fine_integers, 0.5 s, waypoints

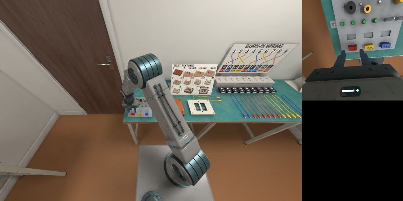R 462 302 867, 0 0 -100, -1 -100 0, 43. Base. Camera 0 149 1571, 63 -1 -78, -1 -100 0
46207,30191,86667,31409,-202,-51,4282,0,0,0

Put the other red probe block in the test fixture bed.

46233,30241,83106,31399,-124,-57,4283,1,1,2
